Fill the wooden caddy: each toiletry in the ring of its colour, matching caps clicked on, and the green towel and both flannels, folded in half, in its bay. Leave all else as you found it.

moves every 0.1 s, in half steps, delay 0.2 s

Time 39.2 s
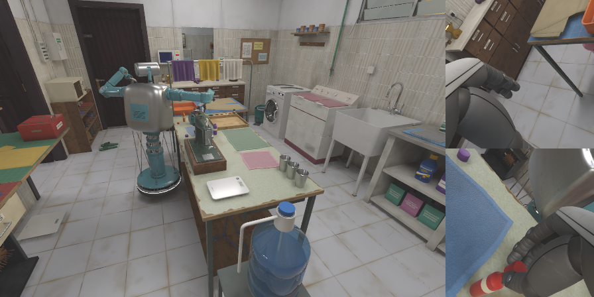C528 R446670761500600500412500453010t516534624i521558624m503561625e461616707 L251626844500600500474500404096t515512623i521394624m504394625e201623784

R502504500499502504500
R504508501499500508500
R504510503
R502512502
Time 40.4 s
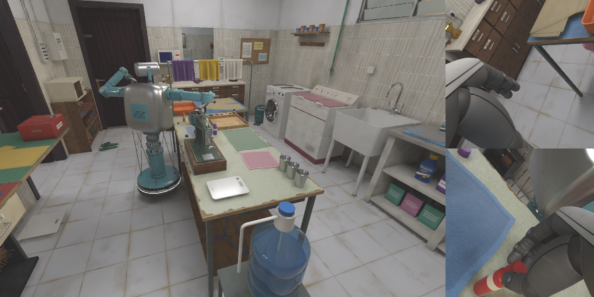C528 R447675761497600499412497453011t515534623i521558625m503561625e461616708 L251626844500600500474500404096t515512623i521394624m504394625e201623784

R500500500t501517495i499490497m501491496
Rt501517494i499490496
hold
hold
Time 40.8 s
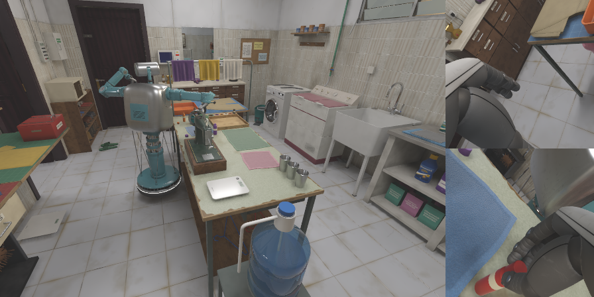C528 R447676761497600500412497453011t516534624i521558625m503561625e462616708 L251626844500600500474500404096t515512623i521394624m504394625e201623784

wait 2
Rt501516495i499492497
R500502500t501517494i499491497
R500504500t500515495i499492497
R500506500t501517494i499491497
R502508500t501520493i499489496m501490496
R502510500t501522491i499487495m501489495
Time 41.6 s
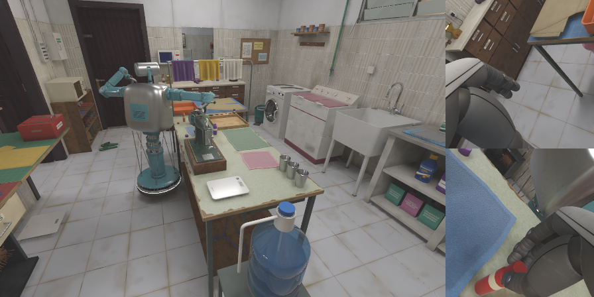C528 R446676761497600500412497453011t515534624i521558624m503561625e462616708 L251626844500600500474500404096t515512623i521394624m504394625e201623784

R500510500
R500512500
R500512500
R502514500
